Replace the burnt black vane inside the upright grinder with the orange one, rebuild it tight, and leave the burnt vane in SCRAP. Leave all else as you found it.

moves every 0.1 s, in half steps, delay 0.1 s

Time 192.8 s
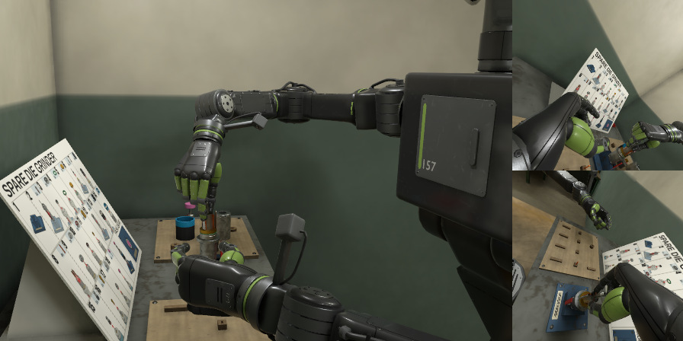C511 R474568473500600500473500404007t515530624i516563625m507544566r490542559l478540553e522522556 L480564410483500599599500517024t515481624i515426625m507457574r490460566l479461559e582571338

R503496501501556502500
R502498499500558500500
R502498499500550500500
R502498499500508500500
R502496499500466500500
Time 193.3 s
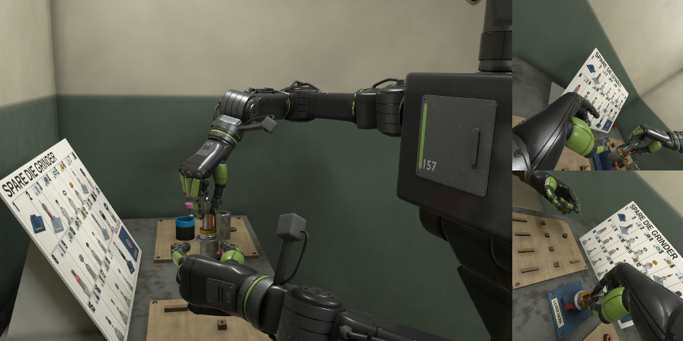C511 R474568473500600500433500426007t515531624i516563625m507544566r490542559l478540553e525521559 L480564410483500599599500517024t515481624i515426625m507457574r490460566l479461559e582571338

R500496500500448500500
R501498497500442500500
R501498497500442500500
R500496496498452501500
R501498497498494501500e497494499
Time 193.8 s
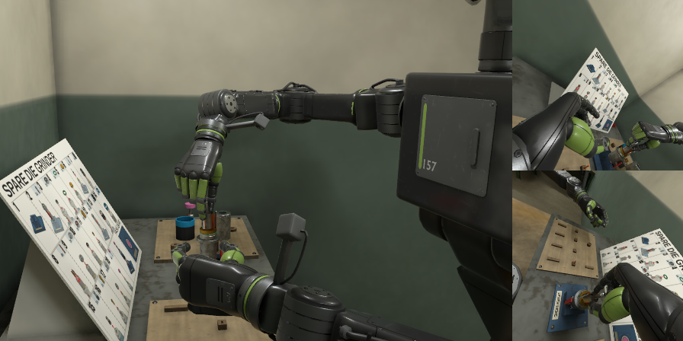C511 R474567473500600500476500403007t515531624i516563625m507544566r490542559l478540553e523522557 L480564410483500599599500517024t515481624i515426625m507457574r490460566l479461559e582571338

R504498500500538500500
R505496502503558501500
R505498502501558502500
R503498501498536501500
R502498499500512500500
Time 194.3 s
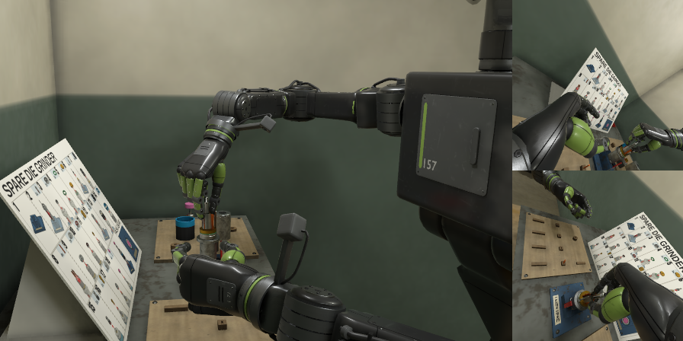C511 R474567473500600500444500417007t515531624i516563625m507544566r490542559l478540553e525521559 L480564410483500599599500517024t515481624i515426625m507457574r490460566l479461559e582571338

R505498496
R507498495
R507498497
R507500497t501503499i500496499
Rt500501500i500499500
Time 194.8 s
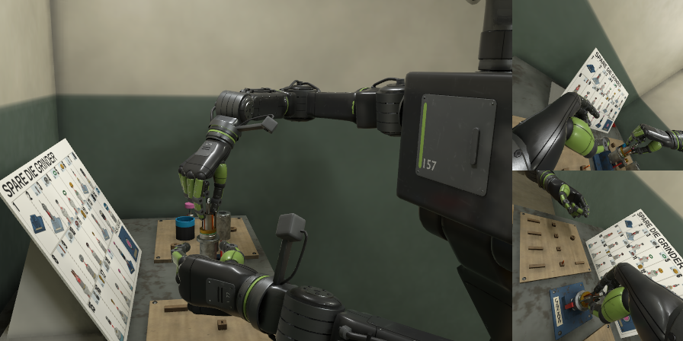C511 R475568473500600500442500419007t515531624i516563625m507544566r490542559l478540553e526521559 L480564410483500599599500517024t515481624i515426625m507457574r490460566l479461559e582571338

Rt500499500i500501500
Rt500497500i500503500
Rt500495500i500505500
Rt500490500i500510500m500500502r500499503l500500502
Rm500501504r500499505
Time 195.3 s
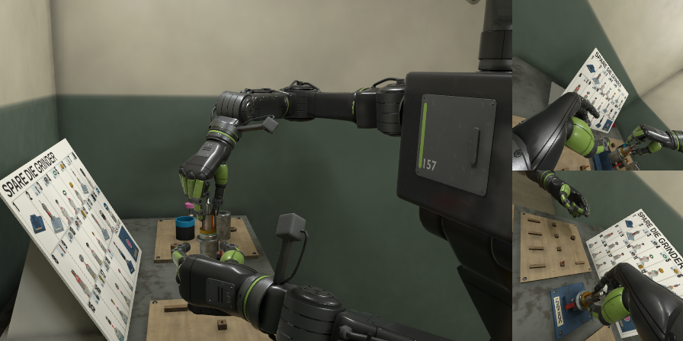C511 R475568473500600500442500418014t515526624i515567625m507544566r490542559l478540553e525521559 L480564410483500599599500517024t515481624i515426625m507457574r490460566l479461559e582571338

Rm500500506
Rm499500505r500499503l500500502
Rr500500502
Rm500500502r500500502l500500502
Rl500500502
R502496499
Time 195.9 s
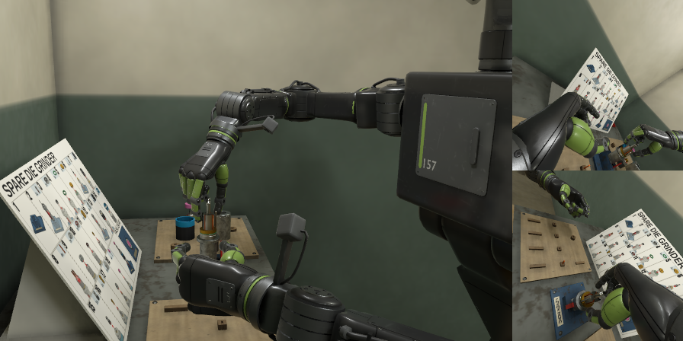C511 R475568473500600500442500418025t515519624i516574625m506544574r490541566l478540557e525521559 L480564410483500599599500517024t515481624i515426625m507457574r490460566l479461559e582571338

R497492503l501499502
R490488506t500505500i499495500
R488486509t500511500i500489500
R490486508t500511500i500489500
R488486509500502500500t501500500i500498500
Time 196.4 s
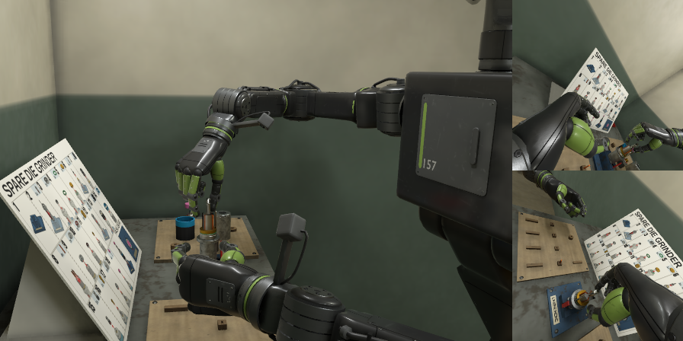C511 R472566474500600500442500418014t515526624i515567625m507544574r490541566l479539560e526520559 L480564410483500599599500517024t515481624i515426625m507457574r490460566l479461559e582571338

R490486506t500504499i500495499m500500498r500500498l500500498
R496490501t500502500i500497500m499500500r500499500l500499500
R500494500m500500501l500500501
Rt500502501m500500501r500500501l500500501
Rt500502500i500497499r500501500
Rt500499500i500499500
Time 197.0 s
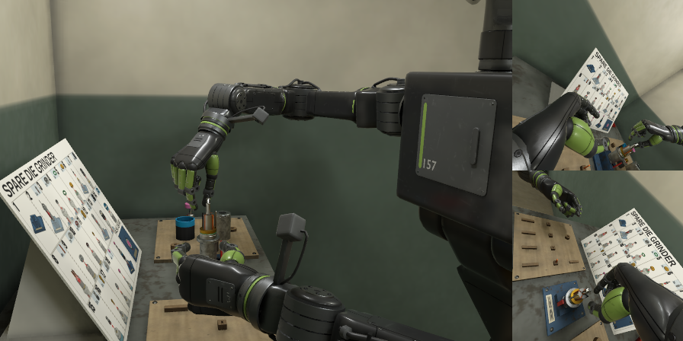C511 R470564476500600500441500419006t515531624i515562625m506544574r490540566l479539560e525520559 L480564410483500599599500517024t515481624i515426625m507457574r490460566l479461559e582571338

Rt500501500
hold
Ri500501500
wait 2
R504512499500496500500t500502500i500498500
R503524497500490500500t500506499i501494499m500500498r500500498l500500498
R504520494t500502500i500499500m499500500r499500500l501500500
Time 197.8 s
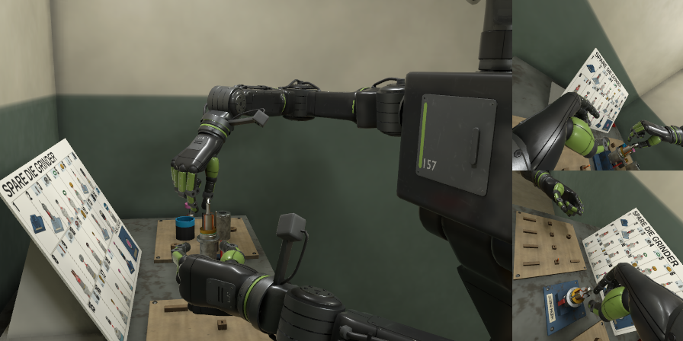C511 R470566476500600500443500418003t516533624i516560625m506544574r490541566l479539559e525520559 L480564410483500599599500517024t515481624i515426625m507457574r490460566l479461559e582571338

R509510494501496502500t500505499i501496499m500500499r500500499l500500499
R510502494t499500500i499500500m500500501r500500501l500500501
R510498494t500504499i500496499m500500498r500500499l500500499
R509498494t500498501i500502501m500500501r500500501l500500501
Rt500502500i500498500m500499500r499500500l501500500
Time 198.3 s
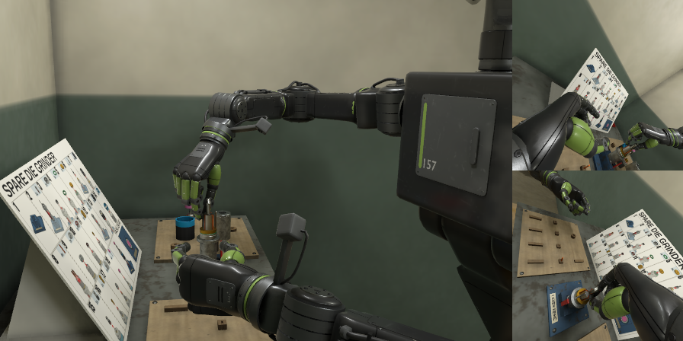C511 R472568474499600500446500416000t515538624i516556624m506544573r490540565l479539559e525521558 L480564410483500599599500517024t515481624i515426625m507457574r490460566l479461559e582571338

Rm500500498r500500498l500501498
Rt500504499i500497499m500500497r500500497
Ri500498499m500500497r500500497l500500497
Rm500500497r500501498l500500498
Rr500501498
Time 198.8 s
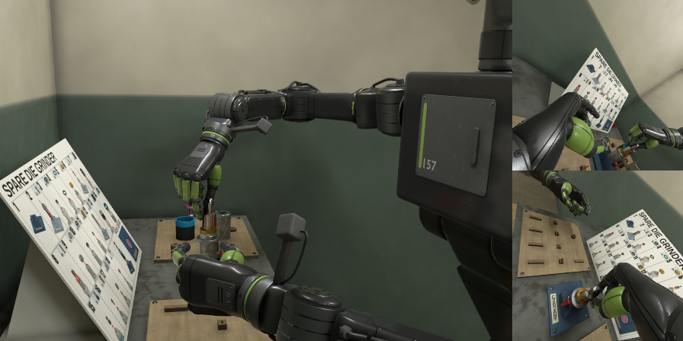C511 R472569474499600500446500416000t515539624i516555624m506543570r490540562l478540556e525521558 L480564410483500599599500517024t515481624i515426625m507457574r490460566l479461559e582571338

hold
hold
hold
hold
hold
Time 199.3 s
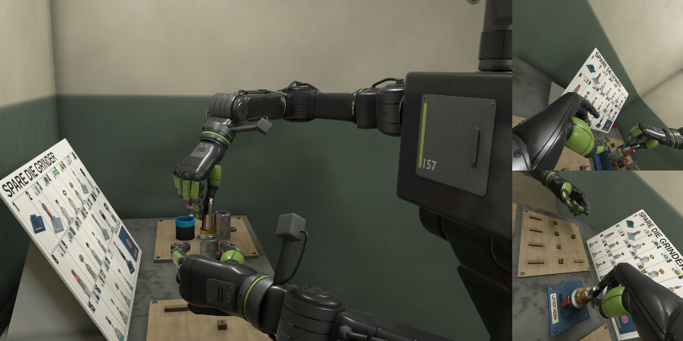C511 R472569474499600500446500416000t515540624i516555624m506544569r490541561l478540555e525521558 L480564410483500599599500517024t515481624i515426625m507457574r490460566l479461559e582571338

hold
hold
hold
hold
hold
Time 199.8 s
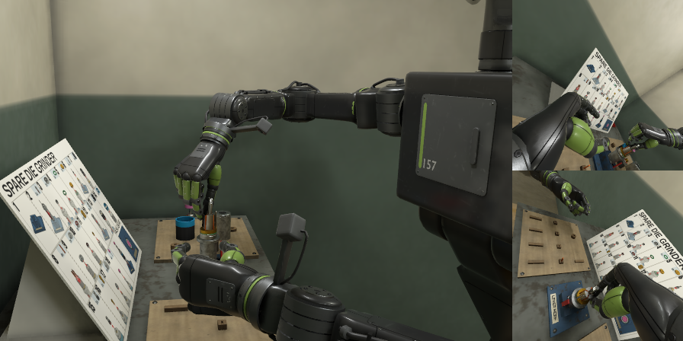C511 R472569474499600500446500416000t515540624i516555624m506544569r490541561l478540555e525521558 L480564410483500599599500517024t515481624i515426625m507457574r490460566l479461559e582571338

hold
hold
hold
hold
hold
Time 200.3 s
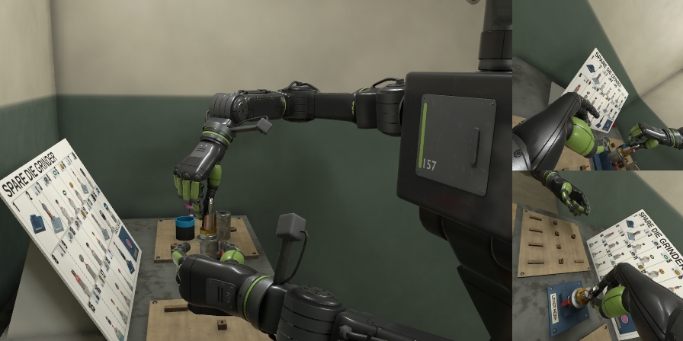C511 R472569474499600500446500416000t515540624i516555624m506544569r490541561l478540555e525521558 L480564410483500599599500517024t515481624i515426625m507457574r490460566l479461559e582571338

hold
hold
hold
hold
R500494500
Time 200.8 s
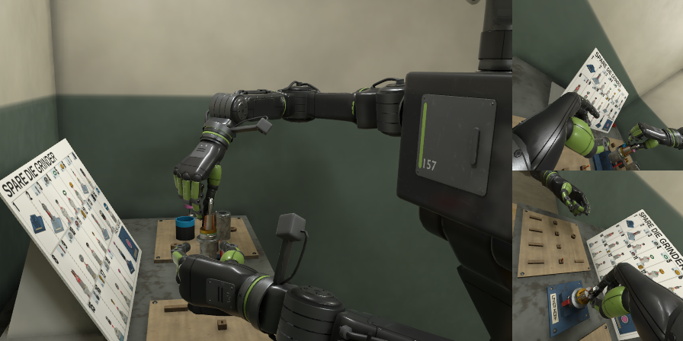C511 R472569474499600500446500416000t515540624i516555624m506544569r490541561l478540555e525521558 L480564410483500599599500517024t515481624i515426625m507457574r490460566l479461559e582571338

R499492503
R497490503
R497490503500500500500
R494488502
R494486502
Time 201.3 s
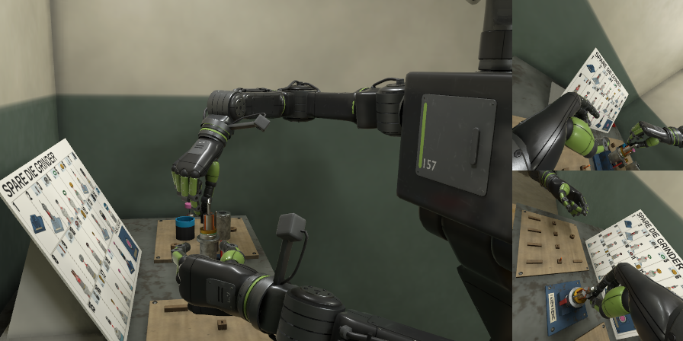C511 R471567475500600500446500416000t515540624i516555624m506544569r490541561l478540555e525521559 L480564410483500599599500517024t515481624i515426625m507457574r490460566l479461559e582571338

R498490501
hold
hold
R493472505
R484450513
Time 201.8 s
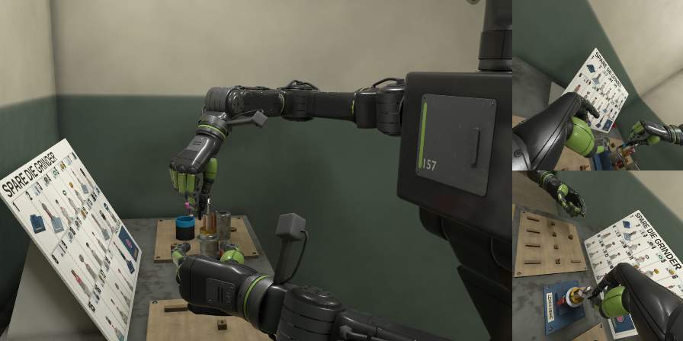C511 R470565476500600500446500416000t515540624i516555624m506544569r490541561l478540555e525521558 L480564410483500599599500517024t515481624i515426625m507457574r490460566l479461559e582571338

R484448524
R490460539
R496478571
R503500600
R503510611
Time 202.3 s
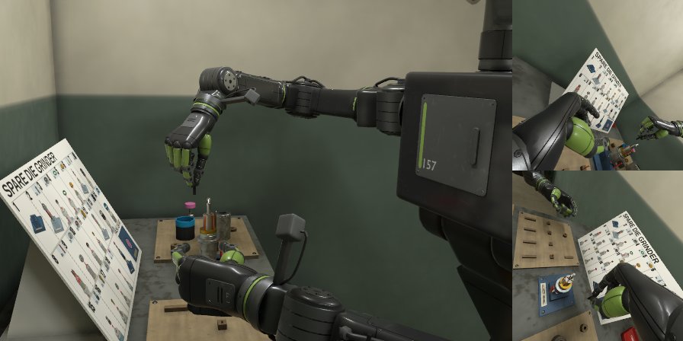C511 R466556489500600500446500416000t515540624i516555624m506544569r490541561l478540555e529519561 L480564410483500599599500517024t515481624i515426625m507457574r490460566l479461559e582571338

R495514605
R477518589501506502500
R458524573500514506500
R439528557500526511500
R423530544501536514500t501502500i500498500
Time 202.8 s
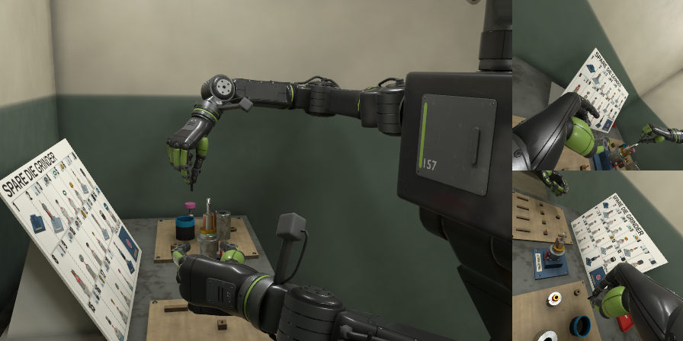C511 R459561514496600500439497420000t515540624i516555624m506544569r490541561l478540555e541518567 L480564410483500599599500517024t515481624i515426625m507457574r490460566l479461559e582571338

R411532531503540518500m500500499l501500499
R402534524501540519500t501503499r500500499
R396536520501540519500t500504499i500496499m500500499
R395536518502540521500i501496499l500501499e444512467
R397534517502540521500m500501499r500501499e439508460
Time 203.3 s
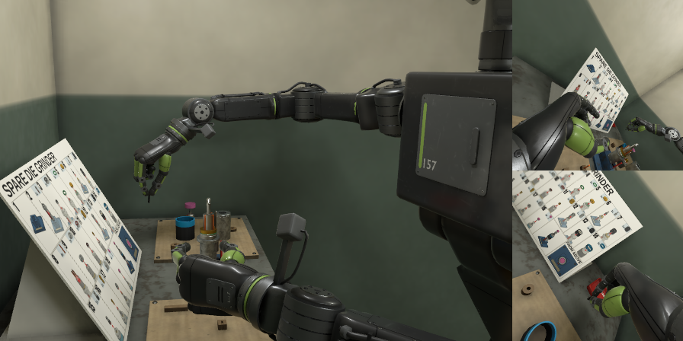C511 R432572524482598504416487448000t515540624i516554625m506544567r490541560l479540554e532521563 L480564410483500599599500517024t515481624i515426625m507457574r490460566l479461559e582571338

R395532518500540522500e435518451
R395534518500540522500t500504499
R403532517501538519500
R441516509501524513500
R480502499
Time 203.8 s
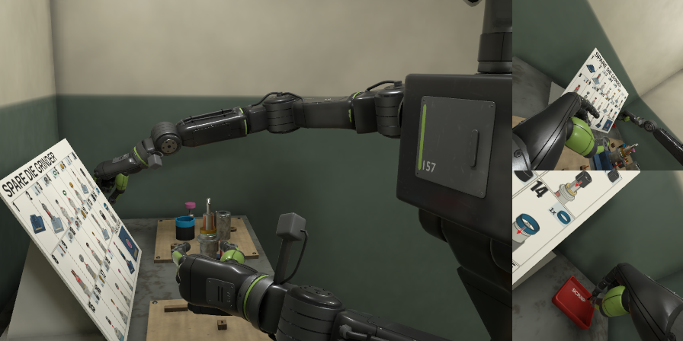C511 R404582530470595513406473480000t515541624i517554625m506545567r490542559l478541554e515527549 L480564410483500599599500517024t515481624i515426625m507457574r490460566l479461559e582571337

hold
hold
R504496499501500502500
hold
R496506495
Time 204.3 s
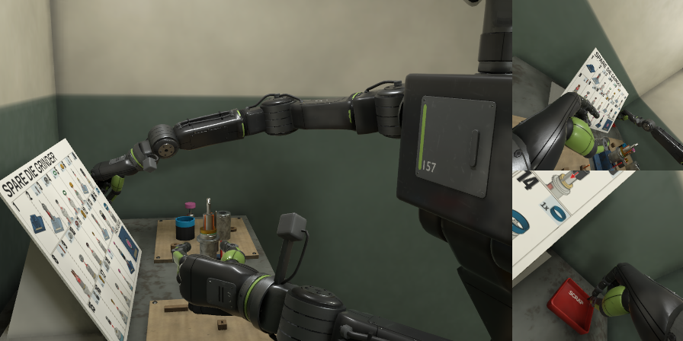C511 R403581530469594514406471481000t515541624i517554625m506545567r490542559l478541554e513528547 L480564410483500599599500517024t515481624i515426625m507457574r490460566l479461559e582571337

R486520493
R486530491
R493534494
R499534498
R502532499
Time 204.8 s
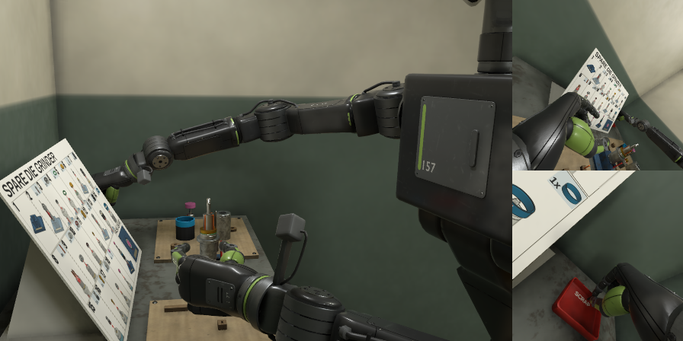C511 R400589529469594514406471481000t515541624i517554625m506545567r490542559l478541554e510531543 L480564410483500599599500517024t515481624i515426625m507457574r490460566l479461559e582571337

R504524499t500502499i500498499
R504510499t501500500i500499500
Rt500498500i500502500
Rt500497500i500503500
hold
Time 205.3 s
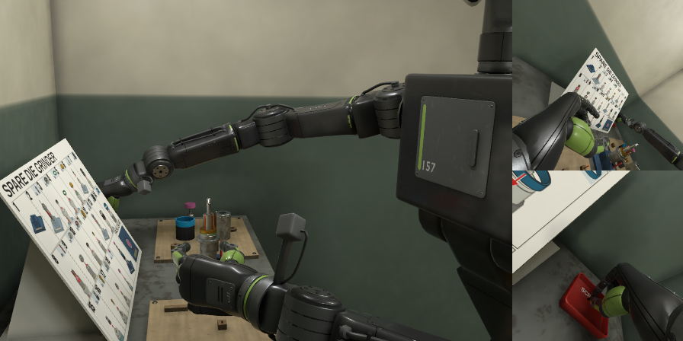C511 R400594529468594514406471481000t515539624i517555625m506545567r490542559l478541554e509534541 L480564410483500599599500517024t515481624i515426625m507457574r490460566l479461559e582571337

Rt500498500m500500501r500500501l500500501
Rt500498500m500500502r500500502
Rt500498500i499501500m500500502r500500503l500500502
Ri499501500m500500502
Rm500500502r500500502l500500502
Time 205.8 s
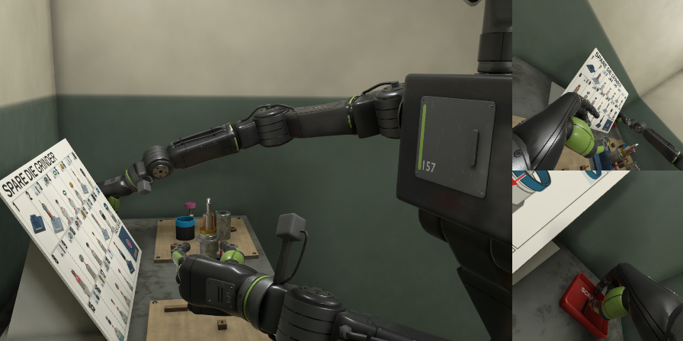C511 R400594529468594514406471481001t515536624i516558625m506545569r490542562l478541555e509534541 L480564410483500599599500517024t515481624i515426625m507457574r490460566l479461559e582571337

Rm500500502r500500502
Rm500500502l500500502
Ri500501500m500500502r500500502
Rm500500502r500499501
Rm500500502l500499501
R503494497r500499501
Rm500499501
Rm500499501r500499501l501499501
hold
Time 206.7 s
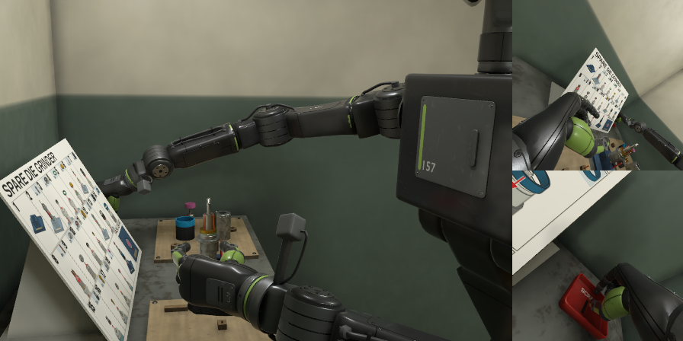C511 R399594529468594514406471481001t515535624i516559625m506544574r490540566l478539559e509534541 L480564410483500599599500517024t515481624i515426625m507457574r490460566l479461559e582571337

hold
R506460498
R510422498t500493500i499506500
R530414494499498496500
R558426490499496492500
R588438484497494488500e554460560
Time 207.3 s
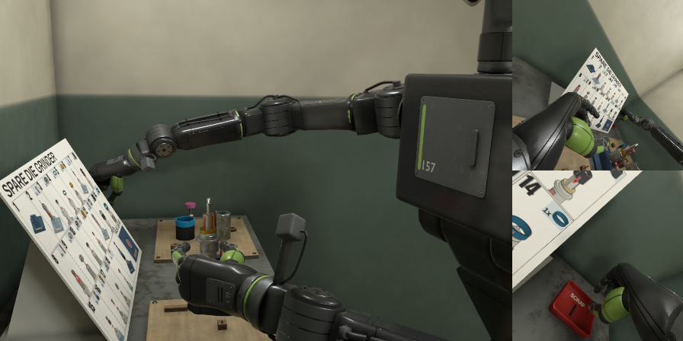C511 R404580528470595513406473481009t515530624i515564625m507543574r490540566l479539559e512528546 L480564410483500599599500517024t515481624i515426625m507457574r490460566l479461559e582571337

R615448480494492485500
R627452477493492481500
R629454477493492481500
R627454477494490481500
R626454476494490481500
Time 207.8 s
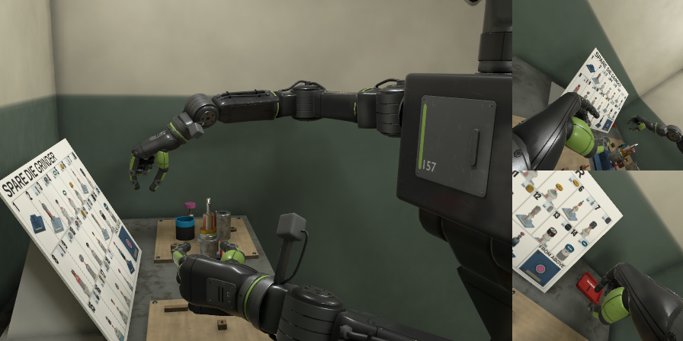C511 R436566522482598507404484475010t515529624i515565625m507543574r490540566l479539559e531520563 L480564410483500599599500517024t515481624i515426625m507457574r490460566l479461559e582571337

R622456471494490481500
R617458464493492481500
R605462451493494483500
R592466435496496484500
R578472415498504490500
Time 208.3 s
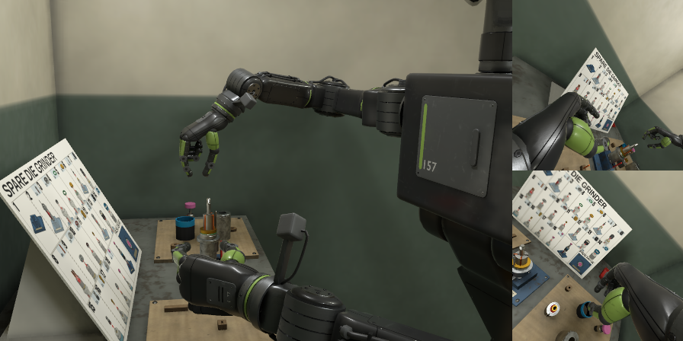C511 R467555512496600501405497469010t515529624i515565625m507543574r490540566l479539559e548518570 L480564410483500599599500517024t515481624i515426625m507457574r490460566l479461559e582571337

R564478397499510496500
R552484382499512498500
R542488373499514498500e387492439
R536492369499514498500e374486417
R530496370500512500500e374486395
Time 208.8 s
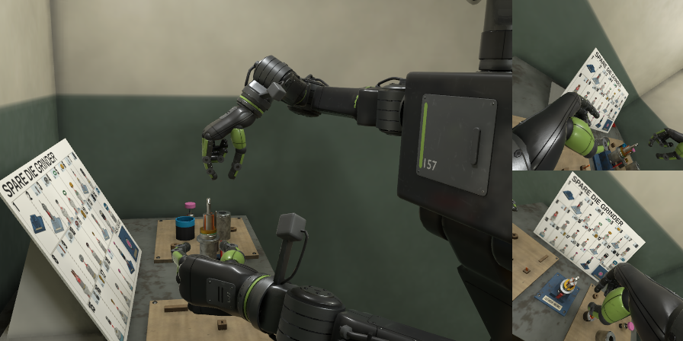C511 R482551482499600500402499479010t515529624i515565625m507543574r490540566l479539559e530517562 L480564410483500599599500517024t515481624i515426625m507457574r490460566l479461559e582571338

R519512374500508500500e388494387
R506526379e408500384
R500538388e428514389
R499548399e446520397
R500558425e467530423
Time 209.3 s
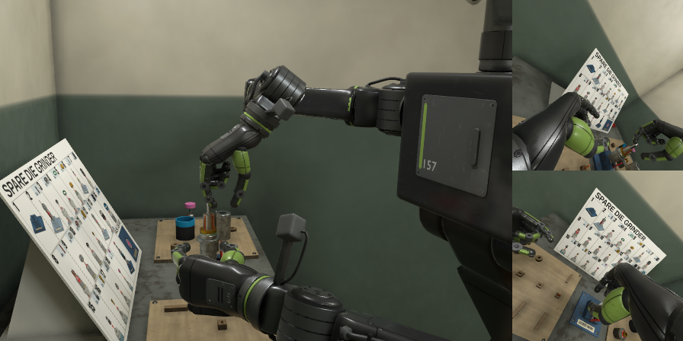C511 R484558449500600500401500484010t515529624i515565625m507543574r490540566l479539559e502517532 L480564410483500599599500517024t515481624i515426625m507457574r490460566l479461559e582571338

R500566452e483534451
R501574476
R501580491
R502584499
R503580501
